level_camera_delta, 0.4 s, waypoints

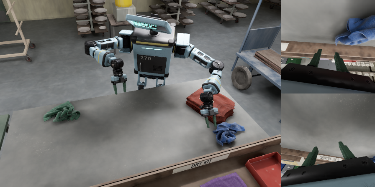R -127 941 1089, 10 91 -40, 77 18 61, 68. L 538 1071 886, 19 72 -67, 98 -10 16, 42. Base. Camera 2004, 2 66 75, 100 -3 0

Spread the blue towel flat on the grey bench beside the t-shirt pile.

R492501501500508494500 L543517483494479511496 B500500500
